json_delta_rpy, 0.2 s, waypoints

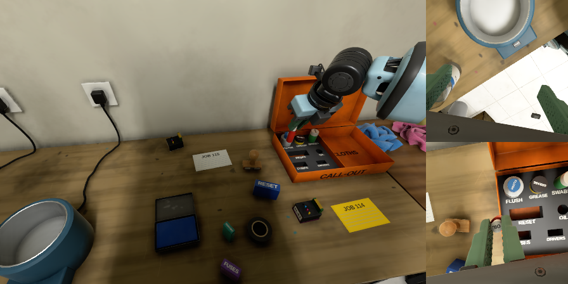R 600 -320 963, 37 3 -93, 9 -100 0, 13. L 341 379 1051, 0 0 -100, -76 -65 0, 110. Base. Head -9 43. Camera 198 -13 1311, 72 -11 -68, -15 -99 0

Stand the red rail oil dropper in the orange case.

{"right": {"position": {"x": 3.9, "y": -41.0, "z": 0.0}, "rotation": {"roll": -0.2, "pitch": 0.0, "yaw": -0.3}, "grip": 0.10}, "left": {"position": {"x": 0.6, "y": -0.7, "z": -0.3}, "rotation": {"roll": 0.0, "pitch": -0.6, "yaw": -0.4}}, "base": {"forward": -0.2, "left": -0.1, "turn_left": 0.0}, "head": {"pan": 0.1, "tilt": 0.3}}
